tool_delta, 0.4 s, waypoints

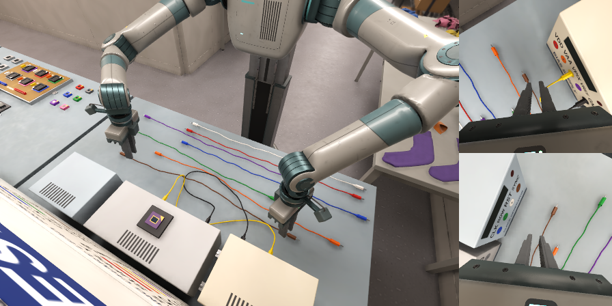R -372 626 492, -17 98 -3, 16 6 99, 19. L 176 637 209, 9 98 -16, -75 -4 -66, 19. Base. Camera 729, 1 78 62, 100 -1 0

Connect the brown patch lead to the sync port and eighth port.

R587555557487501534500 L512468535511501464500 B500500500
